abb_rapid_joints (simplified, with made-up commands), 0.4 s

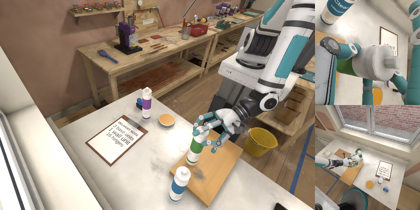R joints -26 28 135 69 -44 69, 558 60 230, 69 -39 -61, -48 -88 1, 43, tips 0 -30 146, 91 -30 144, 16 24 145, -17 24 146, -100 -32 140. Torso joints 906. Camera 957 178 708, -56 -49 -67, -71 71 7
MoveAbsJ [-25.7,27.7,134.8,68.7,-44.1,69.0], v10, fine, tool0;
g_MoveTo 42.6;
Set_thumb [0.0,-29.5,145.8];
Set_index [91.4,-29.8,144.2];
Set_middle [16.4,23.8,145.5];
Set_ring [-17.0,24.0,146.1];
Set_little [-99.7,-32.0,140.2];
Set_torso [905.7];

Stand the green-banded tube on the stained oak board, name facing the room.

MoveAbsJ [-34.6,33.3,128.5,94.4,-50.6,66.3], v300, fine, tool0;
g_MoveTo 27.7;
Set_thumb [0.0,-5.8,133.5];
Set_index [89.4,-28.8,145.2];
Set_middle [9.2,5.0,136.5];
Set_ring [-7.0,4.1,135.1];
Set_little [-100.1,-32.1,140.1];
